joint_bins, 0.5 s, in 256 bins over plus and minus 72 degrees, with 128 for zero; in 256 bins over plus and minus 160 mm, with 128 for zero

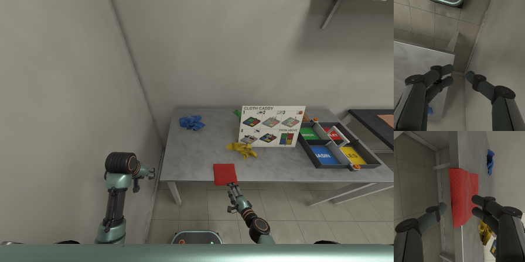R joints -34 3 94 97 -16 -95, 375 -189 828, 84 28 -46, 48 0 88, 42, tips 0 -30 145, 12 29 147, -12 29 146. L joints -9 4 130 4 -109 -77, 385 247 987, 20 0 -98, -17 98 -4, 20, tips 0 19 146, 12 -18 146, -12 -18 146. Torso joints 851. Base. Head 0 49. Camera 129 0 1610, 66 0 -75, 0 -100 0

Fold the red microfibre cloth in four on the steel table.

137 124 101 207 114 42 86 128 128 128 128 128 128 128 128 128 128 128 128 128 128 128 40 128 128 128 128 128 128 128 128 128 128 128 128 128 128 128
